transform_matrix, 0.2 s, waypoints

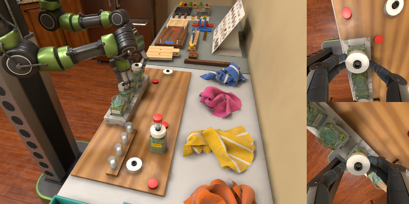R 404 37 129, 0 0 -100, 75 -66 0, 49, tips 0 -34 145, 12 32 146, -12 33 147. L 406 217 128, -1 -1 -100, 98 -21 -1, 49, tips 0 33 145, 12 -32 147, -12 -33 147. Base. Camera 740 -679 650, -21 75 -63, 97 25 -3
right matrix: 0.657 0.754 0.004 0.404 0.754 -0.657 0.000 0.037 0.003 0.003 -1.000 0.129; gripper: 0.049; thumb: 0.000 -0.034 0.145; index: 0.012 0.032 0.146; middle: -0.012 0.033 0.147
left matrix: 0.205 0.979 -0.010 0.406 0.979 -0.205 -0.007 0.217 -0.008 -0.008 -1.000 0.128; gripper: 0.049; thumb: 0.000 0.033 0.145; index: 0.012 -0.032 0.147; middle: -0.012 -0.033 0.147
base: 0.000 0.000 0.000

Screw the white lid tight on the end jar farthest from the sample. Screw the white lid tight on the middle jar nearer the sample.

right matrix: 0.820 0.573 0.003 0.404 0.573 -0.820 -0.002 0.037 0.001 0.003 -1.000 0.128; gripper: 0.033; thumb: 0.000 -0.033 0.145; index: 0.012 0.031 0.146; middle: -0.012 0.032 0.147
left matrix: 0.436 0.900 -0.003 0.406 0.900 -0.436 -0.005 0.217 -0.006 -0.001 -1.000 0.128; gripper: 0.033; thumb: 0.000 0.032 0.145; index: 0.012 -0.031 0.147; middle: -0.012 -0.032 0.147
